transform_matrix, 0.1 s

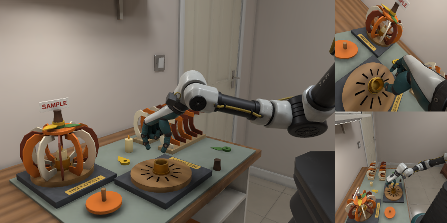R 444 -417 112, 2 5 -100, 96 -28 0, 23, tips 15 20 124, 15 72 125, 6 43 73, -10 41 65, -21 39 58. Base. Camera 279 320 422, 17 -95 -25, -98 -17 1
matrix: 0.275 0.961 0.018 0.444 0.960 -0.276 0.050 -0.417 0.053 0.003 -0.999 0.112; gripper: 0.023; thumb: 0.015 0.020 0.124; index: 0.015 0.072 0.125; middle: 0.006 0.043 0.073; ring: -0.010 0.041 0.065; little: -0.021 0.039 0.058
base: 0.000 0.000 0.000

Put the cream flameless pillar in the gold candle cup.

matrix: 0.436 0.899 0.052 0.467 0.893 -0.439 0.097 -0.445 0.110 0.005 -0.994 0.110; thumb: 0.015 0.018 0.125; index: 0.015 0.075 0.126; middle: 0.006 0.043 0.074; ring: -0.010 0.041 0.066; little: -0.021 0.039 0.059
